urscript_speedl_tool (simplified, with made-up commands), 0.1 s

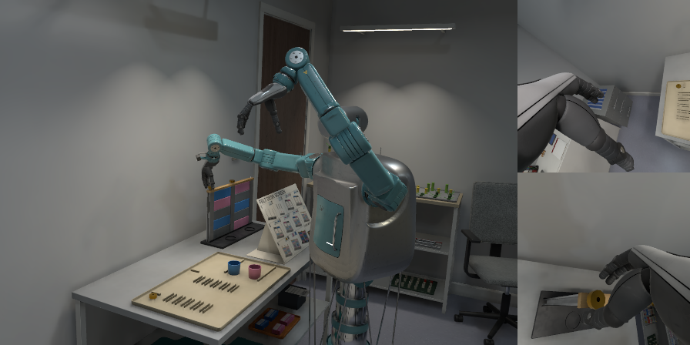R -214 469 2108, 17 98 -9, -43 16 89, 59, tips 15 8 124, 21 82 125, 4 82 125. L 8 125 1338, 0 100 0, 94 0 35, 96, tips 15 12 123, 21 -106 124, 4 -106 125. Base. Camera 750, 1 18 98, 100 -4 0

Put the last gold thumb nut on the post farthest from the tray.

right: speedl(in_tool([0.000, 0.000, 0.000, 0.00, 0.00, 0.00]), a=5)
right: rq_move(93)
right: set_thumb([0.000, 0.000, 0.000])
right: set_index([0.000, 0.000, 0.000])
right: set_middle([0.000, 0.000, 0.000])
left: speedl(in_tool([0.000, 0.000, 0.000, 0.00, 0.00, 0.00]), a=5)
left: rq_move(0)
left: set_thumb([0.000, 0.000, 0.000])
left: set_index([0.000, 0.000, 0.000])
left: set_middle([0.000, 0.000, 0.000])
set_base([0.000, 0.000, 0.00])
